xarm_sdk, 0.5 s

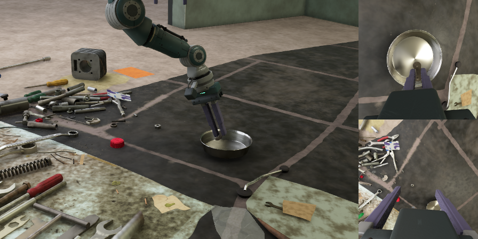R 345 52 386, 0 0 -100, 0 -100 0, 80. L 28 -94 73, -5 -36 -93, -34 -87 35, 12. Camera -1267 44 624, 93 -2 -37, -1 -100 2
right.set_servo_cartesian([345.1, 51.6, 385.9, 180.0, 0.0, 0.0])
right.set_gripper_position(850)
left.set_servo_cartesian([28.2, -93.6, 73.0, 159.2, -4.6, -19.6])
left.set_gripper_position(127)

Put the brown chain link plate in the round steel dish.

right.set_servo_cartesian([345.0, 51.6, 385.8, 180.0, 0.0, 0.0])
left.set_servo_cartesian([53.0, -82.2, 53.6, 162.5, -5.1, -19.4])
left.set_gripper_position(4)
